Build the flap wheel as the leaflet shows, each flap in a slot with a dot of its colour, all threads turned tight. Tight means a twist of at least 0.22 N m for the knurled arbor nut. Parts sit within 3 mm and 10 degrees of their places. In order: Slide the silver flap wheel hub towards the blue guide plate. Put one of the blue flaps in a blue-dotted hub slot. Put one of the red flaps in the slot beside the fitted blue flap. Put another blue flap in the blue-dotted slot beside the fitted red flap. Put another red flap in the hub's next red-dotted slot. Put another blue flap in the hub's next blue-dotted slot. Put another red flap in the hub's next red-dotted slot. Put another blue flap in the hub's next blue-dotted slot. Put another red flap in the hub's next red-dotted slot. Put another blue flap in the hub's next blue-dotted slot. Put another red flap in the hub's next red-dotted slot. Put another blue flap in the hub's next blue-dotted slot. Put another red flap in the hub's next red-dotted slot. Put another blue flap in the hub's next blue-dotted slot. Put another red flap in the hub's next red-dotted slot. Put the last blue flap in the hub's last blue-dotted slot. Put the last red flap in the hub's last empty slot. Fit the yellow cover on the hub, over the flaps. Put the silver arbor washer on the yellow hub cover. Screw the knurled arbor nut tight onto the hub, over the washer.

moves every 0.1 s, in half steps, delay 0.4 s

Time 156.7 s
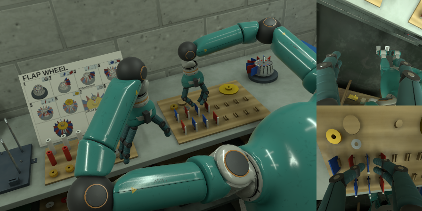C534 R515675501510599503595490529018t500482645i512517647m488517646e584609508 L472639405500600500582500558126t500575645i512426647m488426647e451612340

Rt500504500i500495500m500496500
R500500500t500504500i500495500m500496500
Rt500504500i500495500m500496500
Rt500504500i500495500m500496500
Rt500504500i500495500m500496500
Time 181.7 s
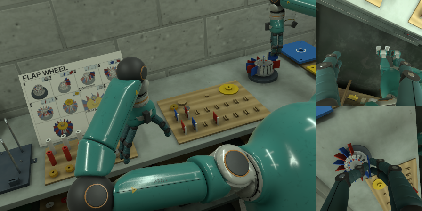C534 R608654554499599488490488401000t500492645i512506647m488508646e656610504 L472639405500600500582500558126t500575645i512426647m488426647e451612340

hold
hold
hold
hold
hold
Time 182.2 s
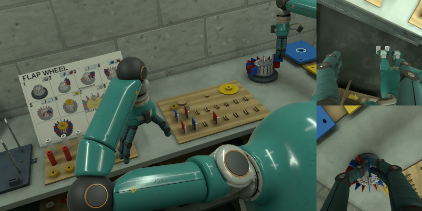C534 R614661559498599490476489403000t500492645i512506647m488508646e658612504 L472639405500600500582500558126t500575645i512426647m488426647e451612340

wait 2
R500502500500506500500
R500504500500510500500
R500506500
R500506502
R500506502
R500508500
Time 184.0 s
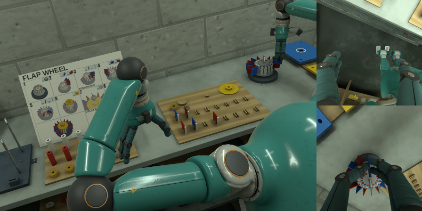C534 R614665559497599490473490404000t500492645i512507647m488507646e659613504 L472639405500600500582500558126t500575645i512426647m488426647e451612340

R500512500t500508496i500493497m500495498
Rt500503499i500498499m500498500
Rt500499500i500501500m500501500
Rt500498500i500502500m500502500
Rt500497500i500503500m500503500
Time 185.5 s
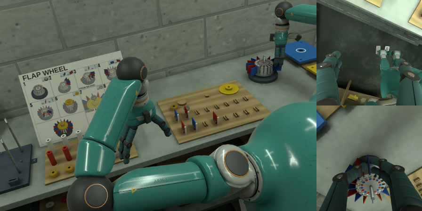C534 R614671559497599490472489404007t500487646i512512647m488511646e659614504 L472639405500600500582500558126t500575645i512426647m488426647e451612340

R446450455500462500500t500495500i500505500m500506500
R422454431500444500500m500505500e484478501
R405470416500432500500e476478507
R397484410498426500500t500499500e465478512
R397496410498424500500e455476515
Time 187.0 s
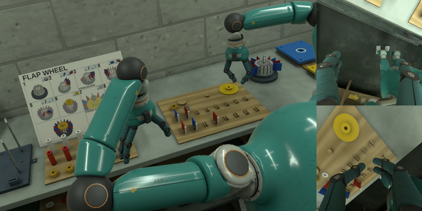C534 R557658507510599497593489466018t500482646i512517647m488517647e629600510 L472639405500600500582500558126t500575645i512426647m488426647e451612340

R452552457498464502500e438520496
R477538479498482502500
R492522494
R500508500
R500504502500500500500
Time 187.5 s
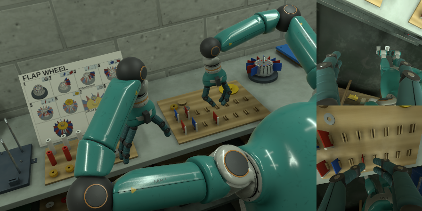C534 R534669486511599503596489525018t500482646i512517647m488517647e599600509 L471639405500600500582500558126t500575645i512426647m488426647e451612340

hold
R500500500
hold
hold
hold
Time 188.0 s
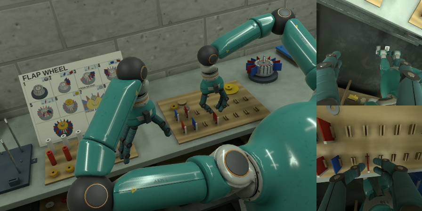C534 R532673484510599503595489530018t500482646i512517647m488517647e595602509 L472639405500600500582500558126t500575645i512426647m488426647e451612340

R500512498
R502524496
R502528498
R500522500
R500516500
R500510498t500504500i500495500m500496500
Rt500505500i500494500m500495500
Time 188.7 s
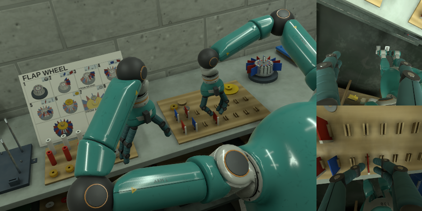C534 R532676484510599503595489529018t500482646i512517647m488517647e595603510 L472639405500600500582500558126t500575645i512426647m488426647e451612340

R500502500t500505500i500494500m500495500
Rt500505500i500494500m500495500
Rt500505500i500494500m500495500
Rt500505500i500494499m500495500
R500498500t500505500m500495500
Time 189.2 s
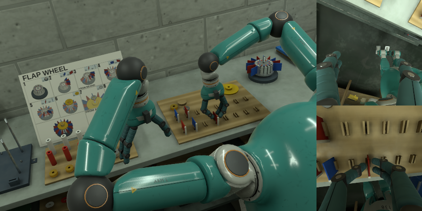C534 R532679483510599503595490529010t500486646i512512647m488514647e594605510 L472639405500600500582500558126t500575645i512426647m488426647e451612340

R500490500t500502499i500498499m500499500
R500480500t500505497i500495498m500497498
R500460500t500509495i500492496m500494496
R504442502500504500500t500511495i500490496m500492496
R517432515500514500500
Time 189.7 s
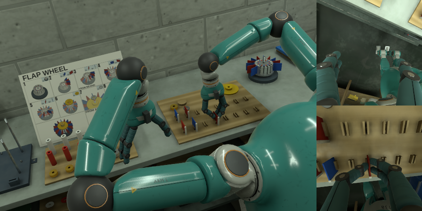C534 R532679483510599503595489529000t500491646i512507647m488508647e594605510 L472639405500600500582500558126t500575645i512426647m488426647e451612340

R534432530500530500500e550468495
R559432553500552500500e578470498
R582436573500572500500e602480502
R597454584498586500500e614496503
R601472588498590498500e612508498
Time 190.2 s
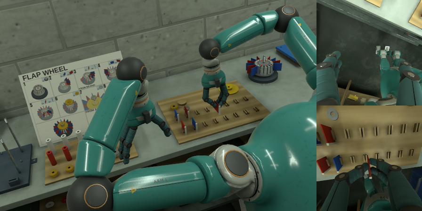C534 R535666486510599502597490522000t500492645i512506647m488508646e598600509 L472639405500600500582500558126t500575645i512426647m488426647e451612340

R603488590500590498500e607516494
R603496590500590498500e601524492
R603500590500592498500e593528487
R603502590500592498500e583530485
R603500588500590498500e573528482
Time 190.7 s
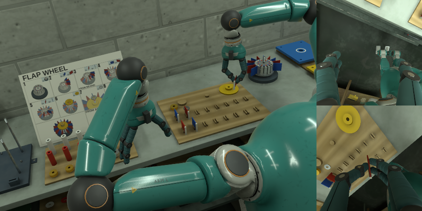C534 R558653506509599495587490452000t500492645i512506647m488508646e625597509 L472639405500600500582500558126t500575645i512426647m488426647e451612340

R605502586500590498500e565528480
R603502588500590498500e555528481
R601502586500590498500e543524484
R594510579500582498500e533518486
R582522569500570498500
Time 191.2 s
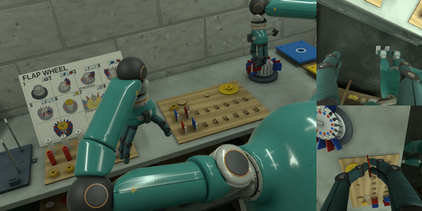C534 R585653530502599489520489403000t500492645i512506647m488508646e650604505 L472639405500600500582500558126t500575645i512426647m488426647e451612340

R555530547502548500500
R529536526502526498500
R509528511502512498500
R502518502
hold
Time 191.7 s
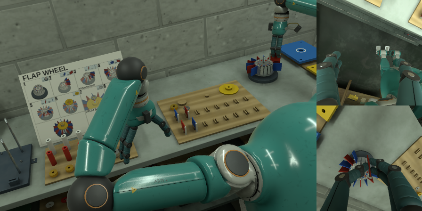C534 R610656551495599490448488415000t500492645i512506647m488508646e661610501 L472639405500600500582500558126t500575645i512426647m488426647e451612340

hold
hold
hold
hold
hold
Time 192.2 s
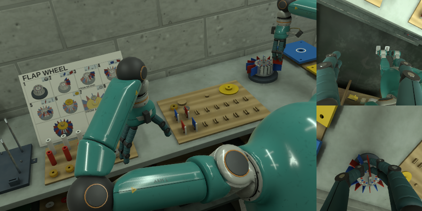C534 R612661553494599491441490420000t500492645i512506647m488508646e662612501 L472639405500600500582500558126t500575645i512426647m488426647e451612340

hold
R498502502502506504500
R498504502502510506500
R498506502502508504500
hold
R500506500
R500508500
R502510500
R500510500
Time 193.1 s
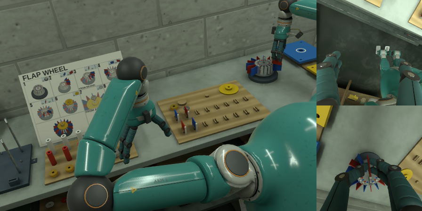C534 R611662554491599493438489423000t500492645i512506647m488508646e664613500 L472639405500600500582500558126t500575645i512426647m488426647e451612340

R500508500
hold
hold
hold
R500510500
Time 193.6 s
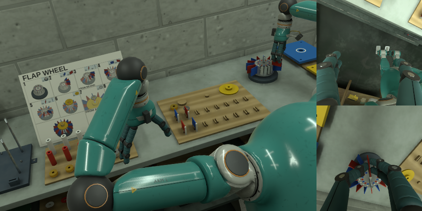C534 R611664554491599493438489423000t500492645i512506647m488508646e664614500 L472639405500600500582500558126t500575645i512426647m488426647e451612340

R500522500
R500526500
R500522500
R500516500
R502512500t500508496i500493497m500495498
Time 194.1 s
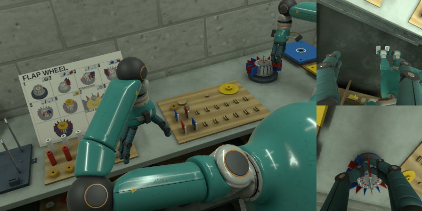C534 R611666554491599493438489423000t500492645i512506647m488508646e664614500 L472639405500600500582500558126t500575645i512426647m488426647e451612340

Rt500503499i500498499m500498499
Rt500499500i500501500m500501500
Rt500498500i500502500m500502500
Rt500497500i500503500m500503500
Rt500497500m500503500
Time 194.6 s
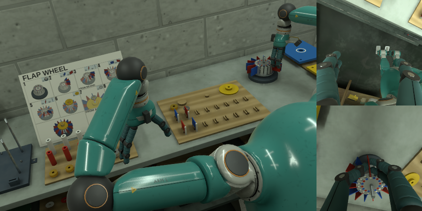C534 R611671554491599493438489423000t500492645i512506647m488508646e664615500 L472639405500600500582500558126t500575645i512426647m488426647e451612340

Rt500498500i500503500m500502500
R498500500i500503500
hold
hold
hold
R500492500
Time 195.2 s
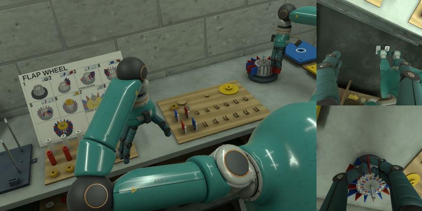C534 R612671554491599493438489423006t500488645i512510647m488511646e665615500 L472639405500600500582500558126t500575645i512426647m488426647e451612340

R498484498500498500500
R486470491500492500500
R471456478500480500500t500496500i500504499m500504500
R442450459500460500500t500495500i500505499m500505500
R415456439500440500500i500504500
R398472426500428498500e455468517
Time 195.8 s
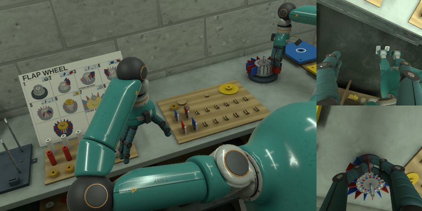C534 R611669554491599493438489422007t500487645i512512647m488512646e665615500 L472639405500600500582500558126t500575645i512426647m488426647e451612340

R390486420500422498500t500499500e443464521
R387492417500420500500e435466522
R387498417498420500500e425470524
R389500417498420500500e413470523
R389500417500422500500e405472519
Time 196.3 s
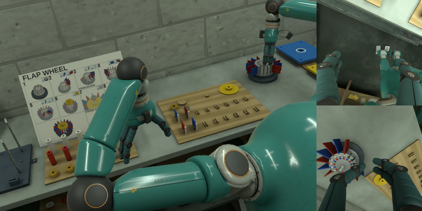C534 R594659541495599490476490404017t500483645i512517647m488516646e658609503 L472639405500600500582500558126t500575645i512426647m488426647e451612340

R387500415500422500500e397474514
R389500415500420500500e389480510
R389500415500420502500e384484501
R389502415500422502500e380488491
R389506415502422502500e377494483
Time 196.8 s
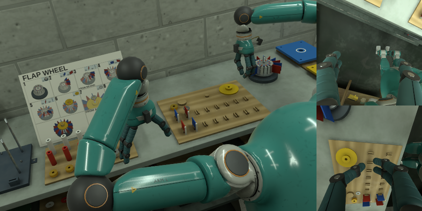C534 R564658518505599490548489413017t500482645i512517647m488517646e635601509 L472639405500600500582500558126t500575645i512426647m488426647e451612340

R391512418502420502500e377504477
R394530420500422500500e379516473
R400548424500428500500e384526467
R421554441502444502500
R448552461502464504500
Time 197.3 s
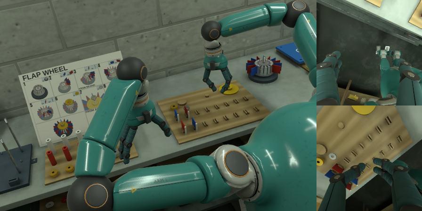C534 R535658495510599496595489470017t500482645i512517647m488517646e603597508 L472639405500600500582500558126t500575645i512426647m488426647e451612340

R475538481500482504500
R492524494
R500510500500498500500
hold
hold
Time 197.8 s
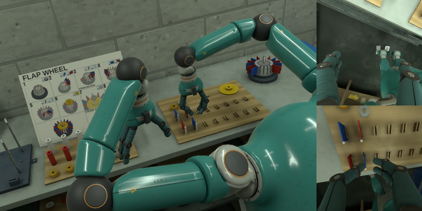C534 R512670478511599503596489527017t500482646i512517647m488517646e576603501 L471639405500600500582500558126t500575645i512426647m488426647e451612340

hold
hold
hold
hold
R500512504
R498522506
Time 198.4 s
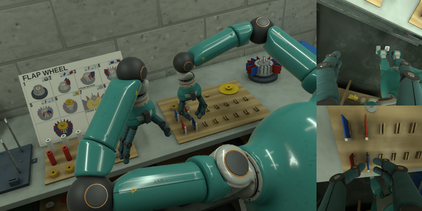C534 R511673477510599503595489530017t500482646i512517647m488517646e575605501 L472639405500600500582500558126t500575645i512426647m488426647e451612340

R498526504
R500522502
R500516500
R500510500t500504500i500495500m500497500
Rt500505500m500496500
Rt500505500i500494500m500496500
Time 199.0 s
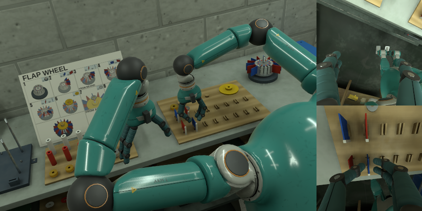C534 R510677477510599503595489530017t500482646i512517647m488517646e574607501 L472639405500600500582500558126t500575645i512426647m488426647e451612340

Rt500505500i500494500m500496500
Rt500505500i500494500m500496500
Rt500505500i500494500m500496500
Rt500505500m500496500
Rt500500499i500499499m500496500
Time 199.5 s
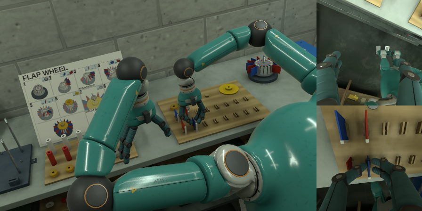C534 R510679478510599503595489530009t500487646i512512647m488513646e574608502 L472639405500600500582500558126t500575645i512426647m488426647e451612340

Rt500499499m500495500
Rt500505498i500495498m500499499
Rt500510497i500493498m500498499
Rt500514495i500490497m500495497
Ri500490496m500493497
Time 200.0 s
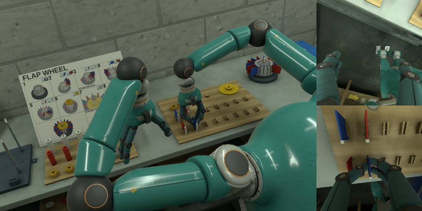C534 R510679477510599503595489530000t500491646i512508648m488509647e574608502 L472639405500600500582500558126t500575645i512426647m488426647e451612340

R500494500i500489495m500492496
R500484500t500511495
R500466500
R502452500500502500500
R510442507500508500500
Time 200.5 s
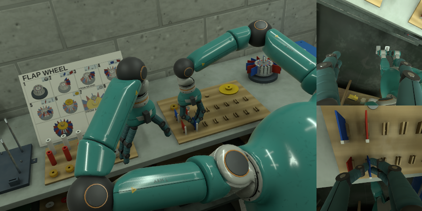C534 R510679478510599503595489530000t500493646i512507648m488508647e574608502 L472639405500600500582500558126t500575645i512426647m488426647e451612340

R523442517500518500500
R548450535500540500500
R573458554500562500500e583468525
R590474569498578500500e602476530
R600490576498586500500e614488531
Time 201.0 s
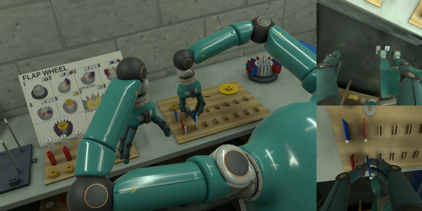C534 R511669478510599503596490527000t500492646i512507647m488508646e576603501 L472639405500600500582500558126t500575645i512426647m488426647e451612340

R606500578498588498500e619496525
R608500578500590498500e619498515
R608500578500590498500
R606500578500590498500
R606500578500590498500
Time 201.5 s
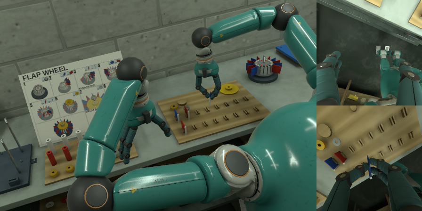C534 R531660493509600497595490469000t500492646i512507647m488508646e599597508 L472639405500600500582500558126t500575645i512426647m488426647e451612340

R608500578500590498500
R610500578500590498500e599522480
R608500576500590500500e592524475
R606500576500590500500e582528475
R608500576498590498500e569530476
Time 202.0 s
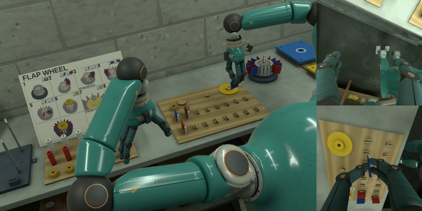C534 R560660514504599491539490408000t500492646i512507647m488508646e632600510 L472639405500600500582500558126t500575645i512426647m488426647e451612340

R606502574498588498500e559534479
R600502572500582498500
R581500559500568498500
R558500541500550498500
R533502522502528498500
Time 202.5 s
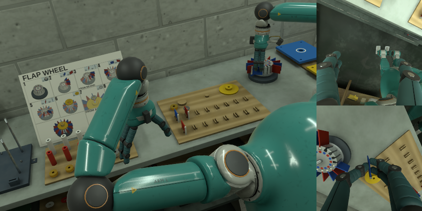C534 R588660535495599490457489411000t500492646i512507647m488508646e656607503 L472639405500600500582500558126t500575645i512426647m488426647e451612340

R514504509502510500500
R502504502
R500504500
hold
hold
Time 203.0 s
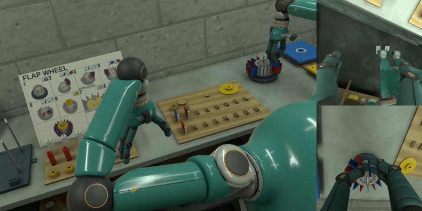C534 R607661549492599493416489447000t500492646i512507647m488508646e664613500 L472639405500600500582500558126t500575645i512426647m488426647e451612340

hold
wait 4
R498502502500506500500
R498504504500512500500
R500506502500510502500
R500506500
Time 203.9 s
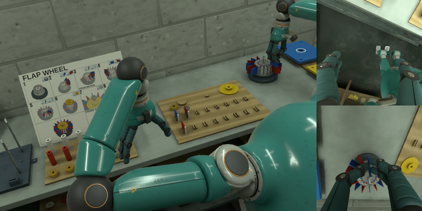C534 R607661549491599494416489447000t500492646i512507647m488508646e665613499 L472639405500600500582500558126t500575645i512426647m488426647e451612340

R500506500
R500506500
R500510500
R500512500
hold
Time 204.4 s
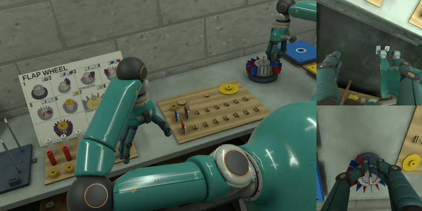C534 R607662549490599494413489453000t500492646i512507647m488508646e665613499 L472639405500600500582500558126t500575645i512426647m488426647e451612340

hold
hold
R500512500
R500522500
R502526500
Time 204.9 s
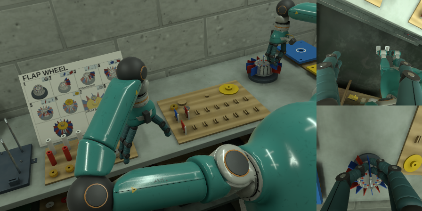C534 R607665549490599494413489453000t500492646i512507647m488508646e665614499 L472639405500600500582500558126t500575645i512426647m488426647e451612340

R500524500
R500518500
R500510500t500508496i500493497m500493497
R500504500t500503499i500497499m500498499
Rt500499500i500501500m500501500
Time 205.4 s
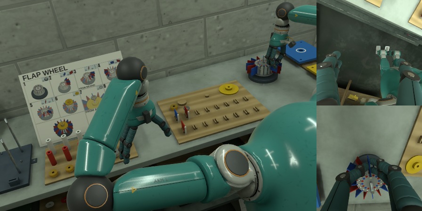C534 R607668549490599494413489453000t500492646i512507647m488508646e665614499 L472639405500600500582500558126t500575645i512426647m488426647e451612340

Rt500498500i500502500m500502500
Rt500497500i500503500m500503500
Rt500497500i500504500m500504500
Rt500497500m500503500
Ri500503499m500501500
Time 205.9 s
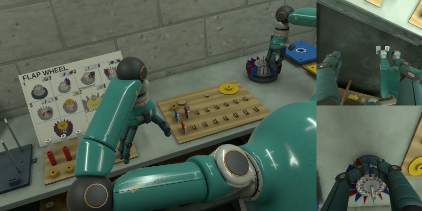C534 R607671549490599494413488453000t500491646i512508648m488509646e666615499 L472639405500600500582500558126t500575645i512426647m488426647e451612340

Ri500501499m500499500
Rm500499500
hold
hold
R500496500
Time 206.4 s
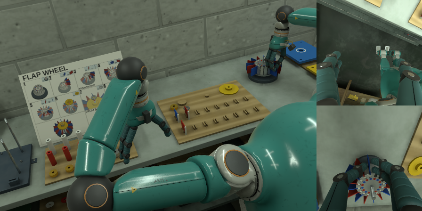C534 R607671549490599494413488453008t500487646i512512647m488513646e666615499 L472639405500600500582500558126t500575645i512426647m488426647e451612340

R498488498500498498500
R490478495500492498500
R478470491500484500500t500496499i500503500m500504500
R451474477500460500500t500495499i500505500m500505500
R422484463500436500500t500496500i500504500
R399494452500420500500e440472529
